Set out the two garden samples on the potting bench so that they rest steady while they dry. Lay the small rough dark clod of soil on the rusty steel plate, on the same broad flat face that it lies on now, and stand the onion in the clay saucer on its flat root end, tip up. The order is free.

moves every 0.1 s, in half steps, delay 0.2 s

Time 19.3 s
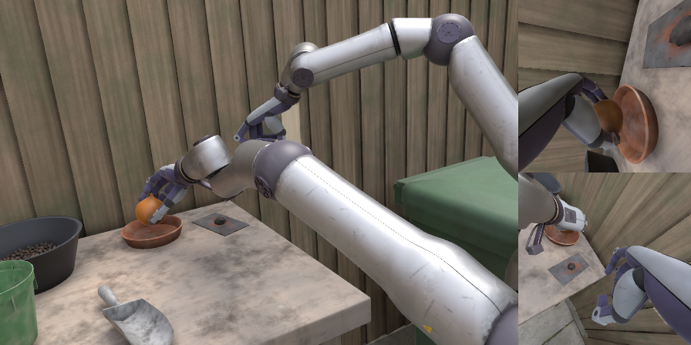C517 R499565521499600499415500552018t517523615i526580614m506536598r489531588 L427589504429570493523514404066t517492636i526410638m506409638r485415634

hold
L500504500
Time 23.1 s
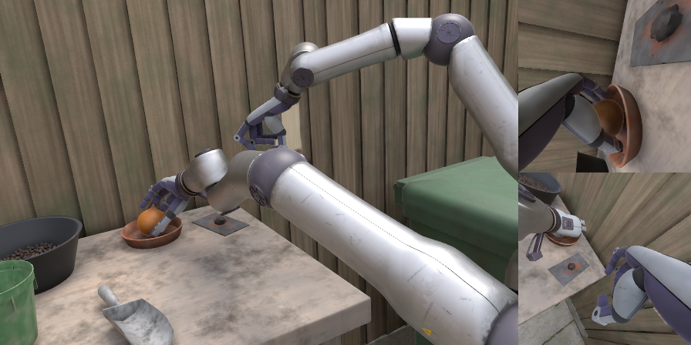C517 R499565521499600499415500552018t517523615i526580614m505536598r489531588 L427596504429571494522514404092t516503637i527395638m505395638r483394634

L506426493
L515410484
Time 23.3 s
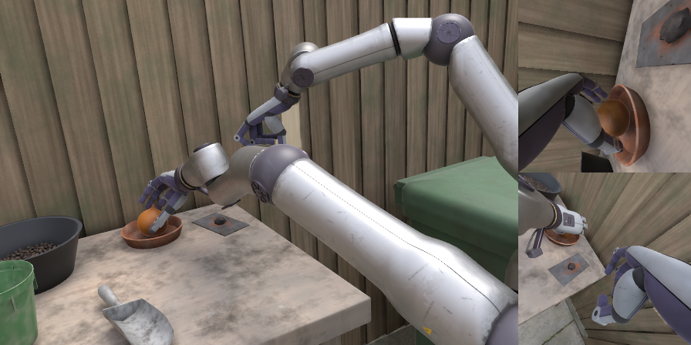C517 R499565521499600499415500552018t517523615i526580614m506536598r489531588 L427591504430571494522514403092t516503637i527395638m505395638r483394634

L525410472
L534410460
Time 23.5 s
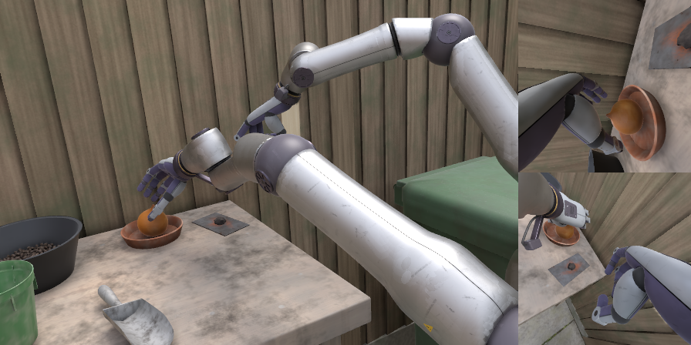C517 R499565521499600499415500552018t517523615i526580614m505536598r489531588 L429581503429571494522514403092t516503637i527395638m506395638r483394634

L540420453
L543424452
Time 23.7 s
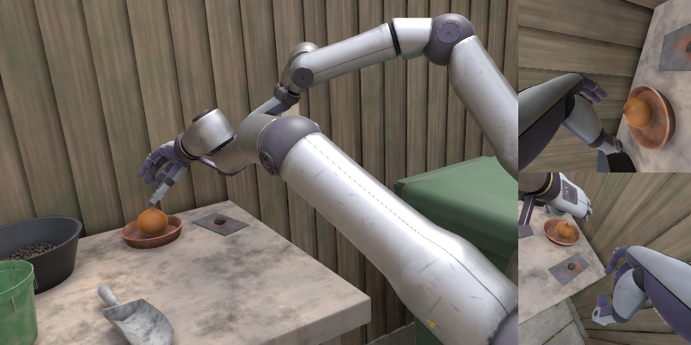C517 R499565521499600499415500552018t517523615i526580614m505536598r489531588 L432571499429570494522514403092t516503637i527395638m506395638r483394634

L540432455
L531450465
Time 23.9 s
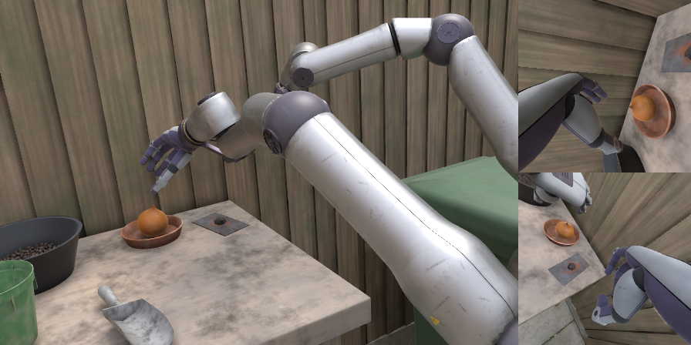C517 R499565521499600499415500552018t517523615i526580614m505536598r489531588 L437563493429570494522514403092t516503637i527395638m505395638r483394634

L522464475
L510482486
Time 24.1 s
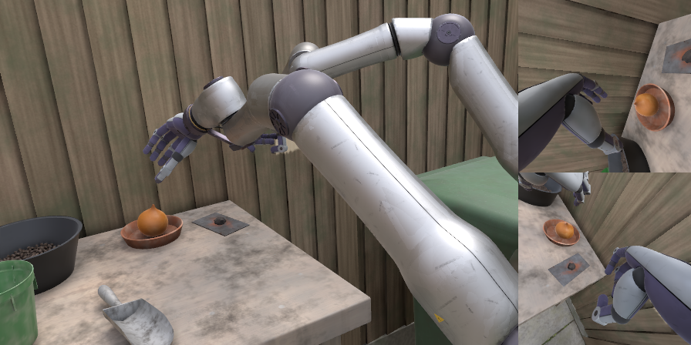C517 R499565521499600499415500552018t517523615i526580614m505536598r489531588 L441557489429570494522514403092t516503637i527395638m505395638r483394634

hold
hold
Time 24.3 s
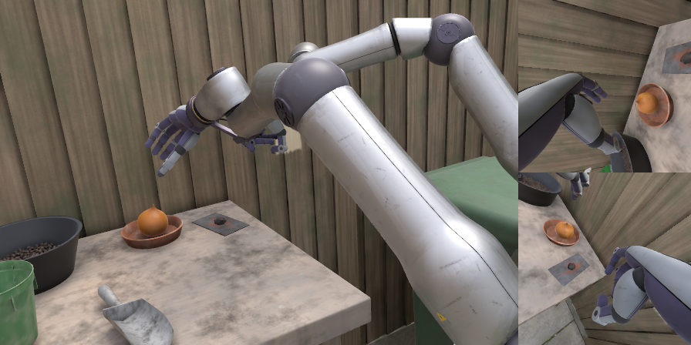C517 R499565521499600499415500552018t517523615i526580614m506536598r489531588 L442554488429570494522514403092t516503637i527395638m506395638r483394634

hold
hold
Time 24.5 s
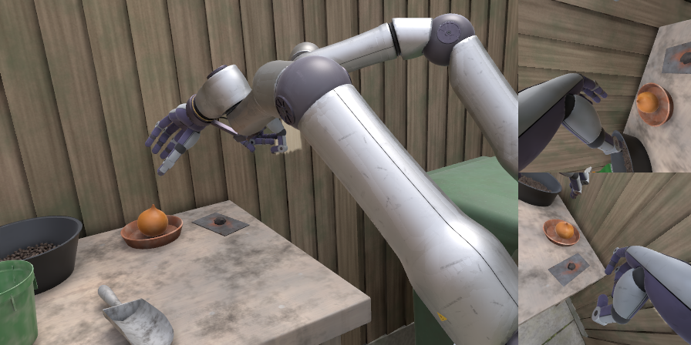C517 R499565521499600499415500552018t517523615i526580614m505536598r489531588 L442554487429571494522514403092t516503637i527395638m505395638r483394634

hold
hold
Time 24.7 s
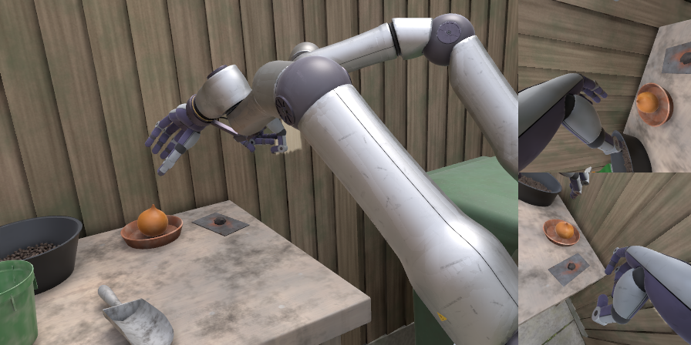C517 R499565521499600499415500552018t517523615i526580614m506536598r489531588 L442554488429571494522514403092t516503637i527395638m505395638r483394634

hold
hold
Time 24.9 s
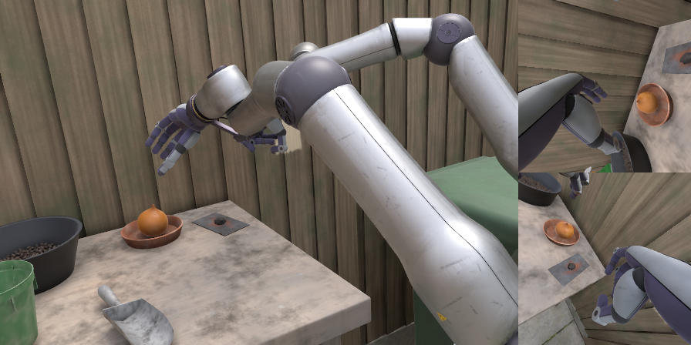C517 R499565521499600499415500552018t517523615i526580614m505536598r489531588 L442554488429571494522514403092t516503637i527395638m506395638r483394634

hold
hold
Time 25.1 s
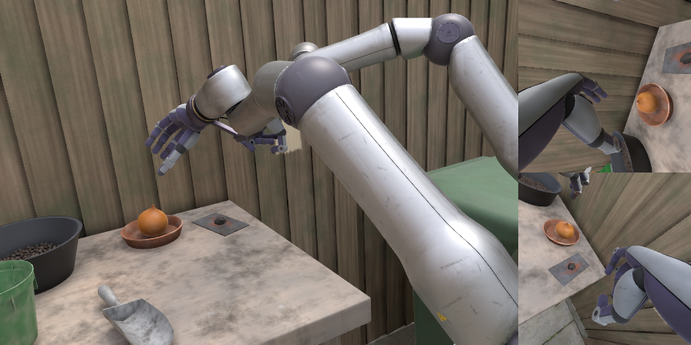C517 R499565521499600499415500552018t517523615i526580614m506536598r489531588 L442554488429571494522514403092t516503637i527395638m505395638r483394634

hold
hold
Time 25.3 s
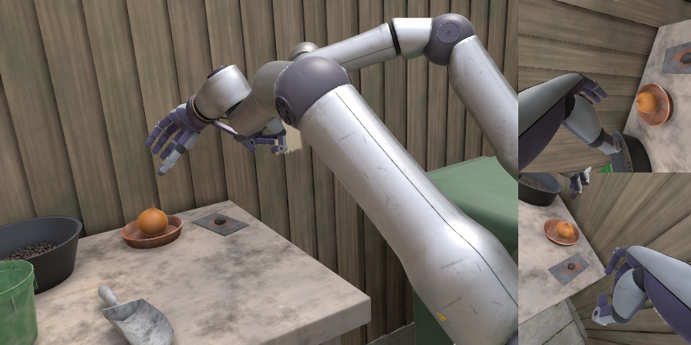C517 R499565521499600499415500552018t517523615i526580614m505536598r489531588 L442554488429571494522514403092t516503637i527395638m506395638r483394634

hold
hold
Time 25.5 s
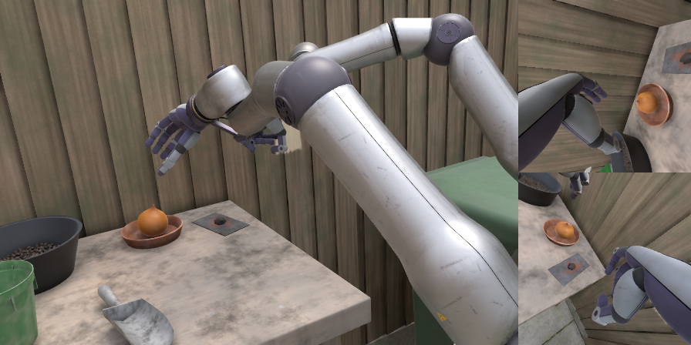C517 R499565521499600499415500552018t517523615i526580614m506536598r489531588 L442554488429571494522514403092t516503637i527395638m506395638r483394634

hold
hold
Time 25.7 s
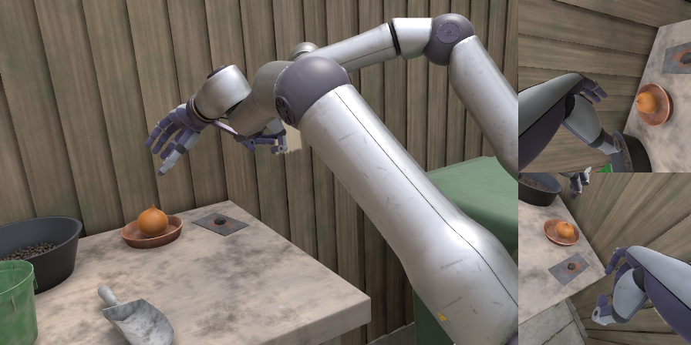C517 R499565521499600499415500552018t517523615i526580614m505536598r489531588 L442554488429571494522514403092t516503637i527395638m505395638r483394634

done
